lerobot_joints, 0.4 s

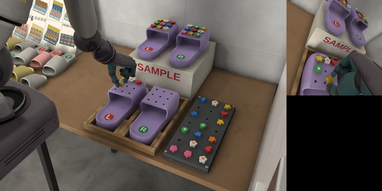R joints 22 36 14 131 27 -28 -22, 462 -70 109, 3 -1 -100, 94 -34 4, 8, tips 15 29 125, 16 61 126, 6 44 69, -10 41 60, -22 40 55. Torso joints 748. Base. Camera -232 -516 656, 71 37 -59, 46 -89 0
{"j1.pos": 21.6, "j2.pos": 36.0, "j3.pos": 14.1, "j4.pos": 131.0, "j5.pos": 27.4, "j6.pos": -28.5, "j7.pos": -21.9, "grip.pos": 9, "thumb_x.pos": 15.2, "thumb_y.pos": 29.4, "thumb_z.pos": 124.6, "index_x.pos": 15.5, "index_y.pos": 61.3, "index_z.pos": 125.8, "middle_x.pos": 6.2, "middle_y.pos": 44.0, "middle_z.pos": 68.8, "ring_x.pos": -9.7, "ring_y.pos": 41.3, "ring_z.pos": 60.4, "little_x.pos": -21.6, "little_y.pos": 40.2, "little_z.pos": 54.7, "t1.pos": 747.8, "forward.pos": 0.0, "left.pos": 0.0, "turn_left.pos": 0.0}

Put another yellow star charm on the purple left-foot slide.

{"j1.pos": 22.8, "j2.pos": 39.1, "j3.pos": 15.3, "j4.pos": 130.6, "j5.pos": 26.3, "j6.pos": -31.1, "j7.pos": -21.8, "grip.pos": 0, "thumb_x.pos": 15.8, "thumb_y.pos": 35.9, "thumb_z.pos": 123.0, "index_x.pos": 16.4, "index_y.pos": 54.9, "index_z.pos": 124.0, "middle_x.pos": 6.2, "middle_y.pos": 43.9, "middle_z.pos": 68.6, "ring_x.pos": -9.7, "ring_y.pos": 40.9, "ring_z.pos": 60.6, "little_x.pos": -21.4, "little_y.pos": 40.2, "little_z.pos": 54.6, "t1.pos": 747.2, "forward.pos": 0.1, "left.pos": 0.2, "turn_left.pos": 0.0}
